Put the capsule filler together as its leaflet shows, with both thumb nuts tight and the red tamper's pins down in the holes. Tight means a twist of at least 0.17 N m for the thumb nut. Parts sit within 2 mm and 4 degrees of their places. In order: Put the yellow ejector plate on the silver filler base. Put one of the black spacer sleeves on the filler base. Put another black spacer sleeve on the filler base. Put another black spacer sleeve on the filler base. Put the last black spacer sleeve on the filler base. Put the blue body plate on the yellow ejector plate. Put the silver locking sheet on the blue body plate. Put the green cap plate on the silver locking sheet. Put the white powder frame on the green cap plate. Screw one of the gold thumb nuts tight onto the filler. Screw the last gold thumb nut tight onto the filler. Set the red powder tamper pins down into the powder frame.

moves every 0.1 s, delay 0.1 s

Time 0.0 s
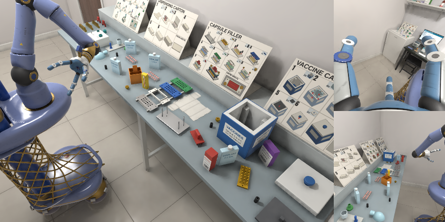C544 R395645446481506402405524520142t500418647i571541647m429541647e349582510

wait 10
R500497500
R500490500e500491499
R500482500e500483500
R500479500e500479500
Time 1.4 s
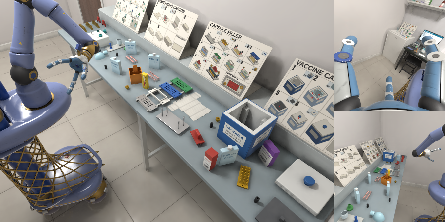C544 R395640446481506402405524520142t500418647i571541647m429541647e348578510

R500481500e501480501
R500486500e502485503
Re501493503
R500499500
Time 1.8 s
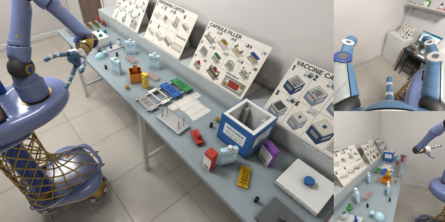C544 R395634446481506402405524520142t500418647i571541647m429541647e349572510

hold
hold
R501501500
R507511499503503498500t500506500i495497500m505497500
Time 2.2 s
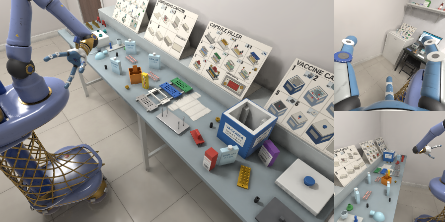C544 R395634446481506402405524520142t500418647i571541647m429541647e349572510

R512520498505505496500t500512500i490494500m510494500
R510515499t500511500i490494500m510494500
R503505500501501499500t500509499i491495499m509495499
Rt500506500i491495500m509495500
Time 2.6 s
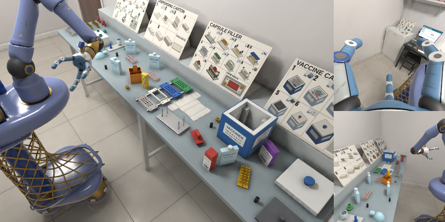C544 R398641446476511403407527526121t500431647i559534647m441534647e355576515

Rt500505500i490495500m510495500
Rt500506500i490494500m510494500
Rt500507500i490494500m510494500 B500499500
Rt500508500i490494500m510494500 B501495499
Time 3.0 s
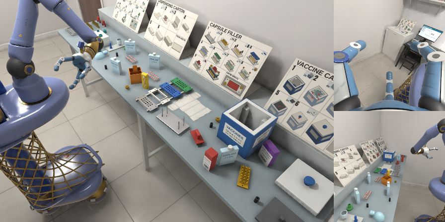C544 R398640445477511403407527526098t500439647i548528647m452528647e355576514

Rt500508500i490494500m510494500 B503489499
Rt500508500i490494500m510494500 B506482498
Rt500508500i490494500m510494500 B508475497
Rt500508500i489494500m511494500 B509468496
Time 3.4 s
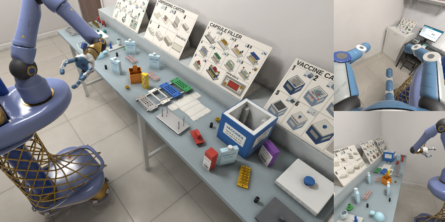C544 R405640441476511404407527526074t500449647i536521647m464521647e362576510

Rt500510500i489494500m511494500 B511462496
Rt500512500i495497500m505497500 B513456495
Rt500512500i495497500m505497500 B514451494
Rt500512500 B516446494
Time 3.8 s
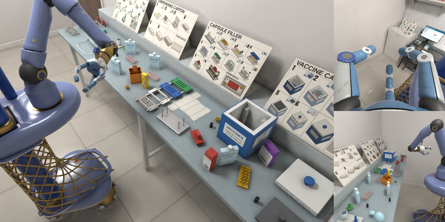C544 R422640430475511404408527528051t500462647i527516647m473516647e380576500

Rt500502499i495497498m505497498 B517442493
Rt500501500i499500500m501500500 B518438493
Rt500501500i499500500m501500500 B519435492
Rt500509498i493496497m507496497 B519433492
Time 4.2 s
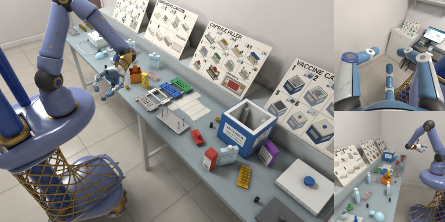C544 R446640414472511405408527530044t500466647i524514646m476514646e406576485

Rt500515496i484490493m516490493 B519433492
Rt500502501i502501501m498501501 B520432492
Rt500497502 B520432492
B519433492
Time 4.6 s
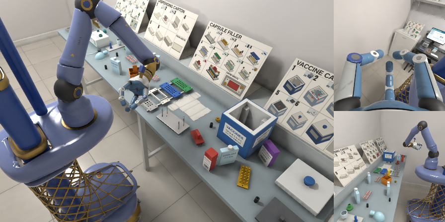C544 R472640396470511405409527532033t500473646i520512645m480512645e433576468

B519434493
Ri502501500m498501500 B518438493
B517441493
B516444493
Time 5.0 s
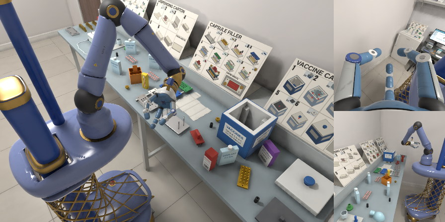C544 R495640379468511406410527534041t500471647i525514647m475514647e459576451

B515449494
B514454495
B512460495
B510466496
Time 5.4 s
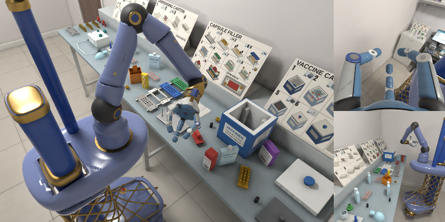C544 R513641365466511407410527536042t500471647i525515647m475515647e477576439

B508472497
B506479498
B504487498
B502494499
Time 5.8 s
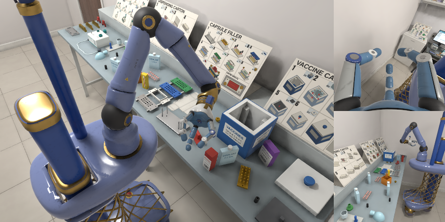C544 R521641359466511407411527536042t500471647i525515647m475515647e486576433

hold
hold
hold
R509513498502504494500
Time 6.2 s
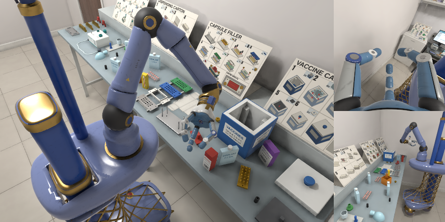C544 R521640359466511407411527536042t500471647i525515647m475515647e486576432

R517526496505508488500
R521528496506509485500
R518523496506508484500
R516520496506507484500
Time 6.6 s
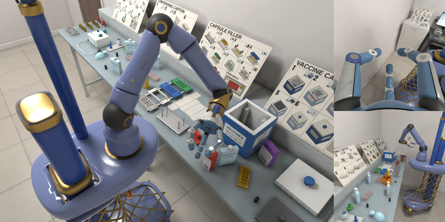C544 R528652357458526413423541550042t500471647i525515647m475515647e497582434

R516519497507506484500
R516518497507506484500
R516516497507506483500
R517515497508505483500
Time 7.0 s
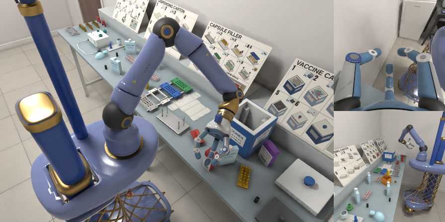C544 R536661356458544421440552561042t500471647i525515647m475515647e501584431

R517514498508504484500
R518512498509504485500
R519511499510504485500
R521509499511504485500
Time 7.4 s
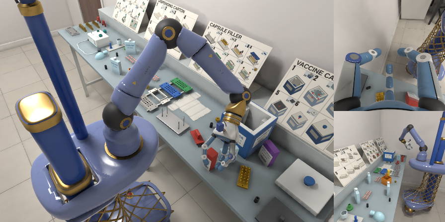C544 R544668356465563431458555572042t500471647i525514647m475515647e503582425

R522507500511504486500
R523504501512505486500
R523501503512505487500e500495485
R523500504512504487500e499495487
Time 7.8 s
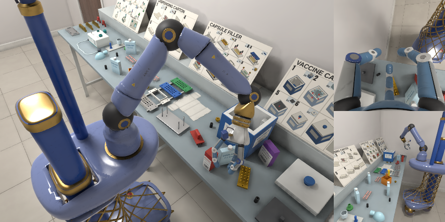C544 R554671357475580446475549584042t500471647i525515647m475515647e504580418

R523501505512504486500
R522502506512505485500
R521503507512505486500
R522506509512505487500
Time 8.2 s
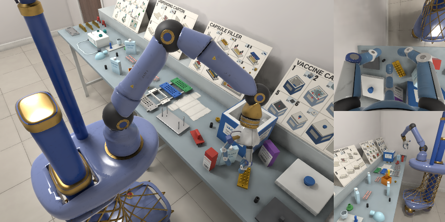C544 R565672361489592463490537593042t500471647i525514647m475515647e503578412

R524510511513506488500
R525514513514508490500
R525519514514509493500
R524526514513510496500
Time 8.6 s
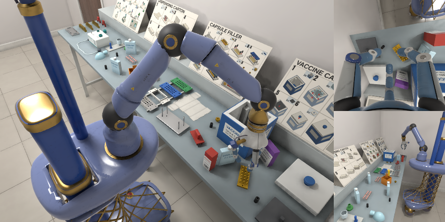C544 R576678367499598482506518598042t500471647i525514647m475515647e508580407

R522533513513512498500
R519541511511514500500
R515546509509515501500
R509545507506513500500e522526498
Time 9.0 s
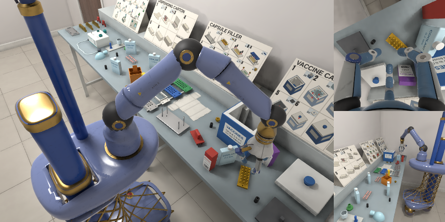C544 R584695372497600498527503596042t500471647i525514647m475515647e521592403

R504540504503510498500
R501532502501506498500
R500525500500503498500
R499515500
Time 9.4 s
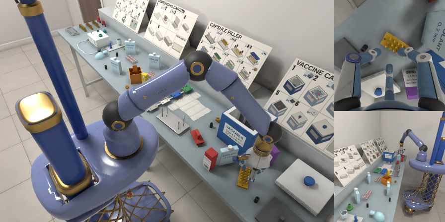C544 R585710373499600500537500593042t500471647i525514647m475515647e526599403

R499505500
hold
hold
R495507501500501500500
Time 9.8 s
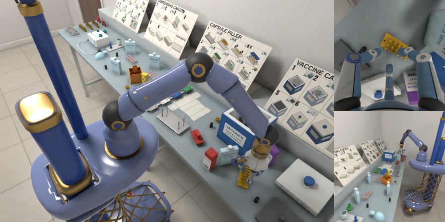C544 R585711373500600500537500593042t500471647i525514647m475515647e526599403

R490514502500501501500
R492515501
R498514501
R500514500
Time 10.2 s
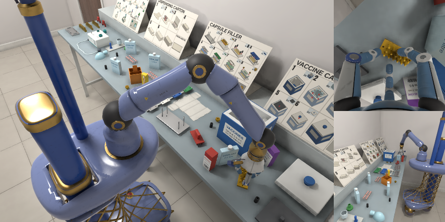C544 R582718374499600500538500593042t500471647i525514647m475515647e528601403

R500513500
R500510500
R500507500
hold
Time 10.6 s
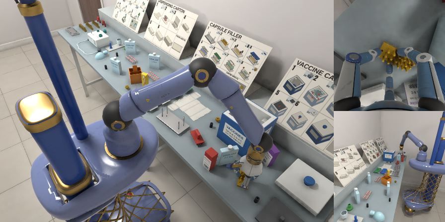C544 R582722374499600500538500593042t500471647i525514647m475515647e529604402

hold
hold
Rt500506500i495497500m505497500
Rt500512500i490494500m510494500
Rt500503499i496498499m503498499
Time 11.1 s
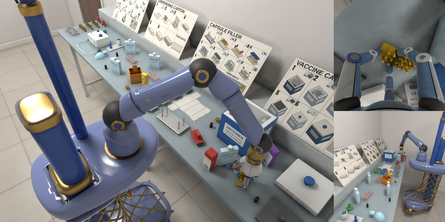C544 R582722374499600500538500593033t500477647i521512647m479512647e529604402

Rt500508496i489494495m511494495
Rt500512494i483491491m517491491
Rt500516493i479488488m522488488
Rt500514494i480489489m520489489
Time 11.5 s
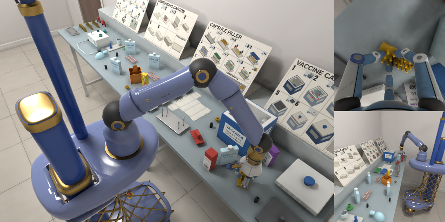C544 R582722374499600500538500593024t500481645i518510645m482510645e529604402

hold
hold
hold
R500485500i481490490
R500470500
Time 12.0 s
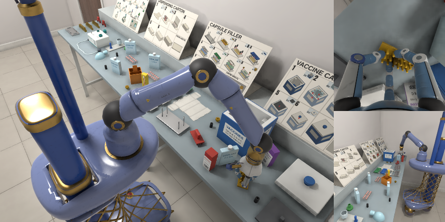C544 R583720374499600500538500593024t500481645i518509645m482510645e528602402

R498457500499498498500
R497451501497496495500e475468510
R496451506495494491500e468464515
R494456510493492488500
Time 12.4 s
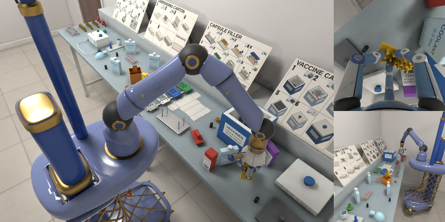C544 R582700375508600496533501595024t500481645i518509645m482510645e517589406

R492463513491492487500
R490469517491493486500
R486475525492492486500
R482481531492491487500
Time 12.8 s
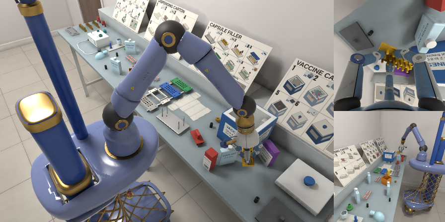C544 R578686382530594486521508597024t500481645i518509645m482510645e499575412

R479489537493489489500
R476496543495488492500
R473500545497487496500
R472501546499486500500i481491490m519488490
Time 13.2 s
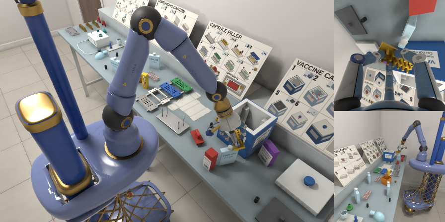C544 R568682400545588485505514599024t500481645i518509645m482510645e482568417

R471500544500485502500
R469500543500484503500e475494501
R467500543500484505500e477495498
R467501542500485507500
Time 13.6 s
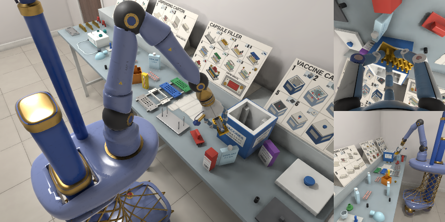C544 R554682419544590495481514597024t500481645i517510645m482510646e471566417

R466501540500485508500
R465500538500485510500
R465500535500486512500
R468501532500487514500
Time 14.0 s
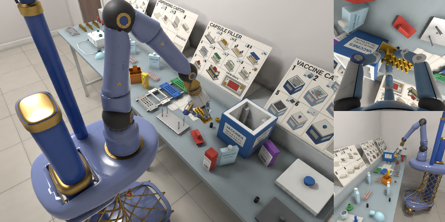C544 R539683436531595503458511590024t500481645i517510645m481510646e466564413

R467503531499488516500
R466505532499489516500
R464509533498489514500
R464513532498489512500
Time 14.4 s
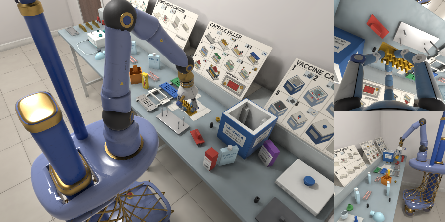C544 R523686449510599503442503582024t500481645i517510645m481510646e467565418

R468518527498491510500
R476522520499494506500
R487523512500496503500i482489490m520488488e504510524
R495520505500498502500
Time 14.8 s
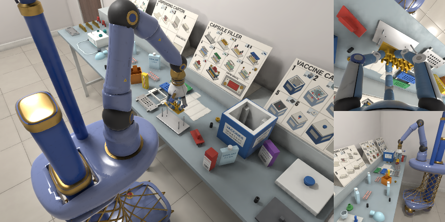C544 R512695458501600501434500575024t500481645i517510645m481510646e468569428

R499513501
R501505500
R500501500
hold
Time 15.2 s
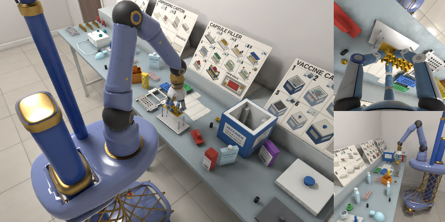C544 R512699458500600501434499575024t500481645i518510645m482509646e469571432

hold
hold
R500502497501498500500
R500505495501497499500
R500512496501498499500
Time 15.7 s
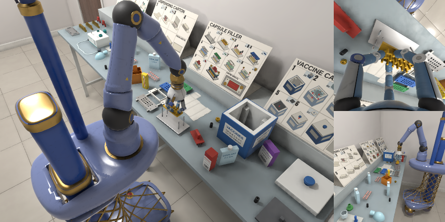C544 R512700457500600501433499574024t500481645i518510645m482509646e470571431

R500519499
R501523500
R500524500
R500521500
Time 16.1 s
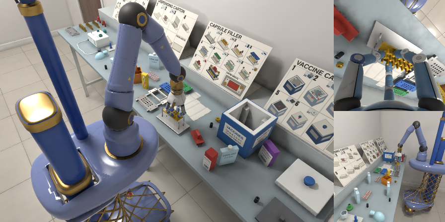C544 R512708456500600502432499573024t500481645i518509645m482509646e476575437

R500517500
R501510500
R500504500
hold
